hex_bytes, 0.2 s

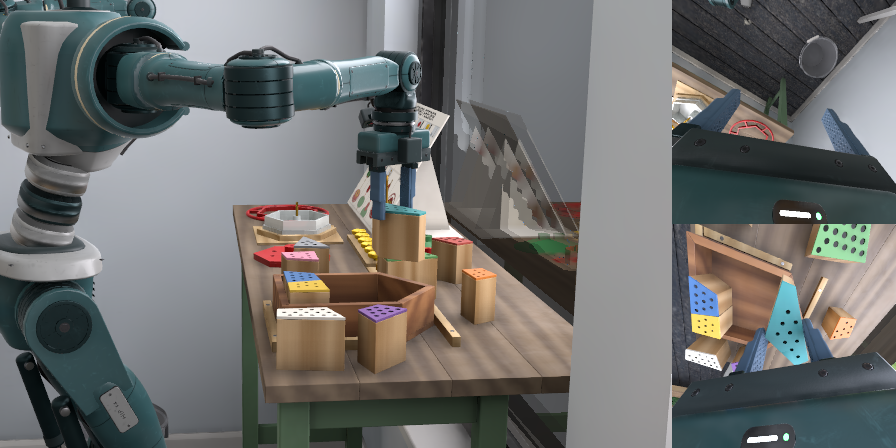R 90 288 1535, 0 100 1, 76 -1 64, 47. L -427 199 2281, 0 100 0, -50 0 87, 110. Base. Camera 1305, 0 20 98, 100 -1 0

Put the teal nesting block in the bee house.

8017B886181F7FB751B65800800800800800800000800800800
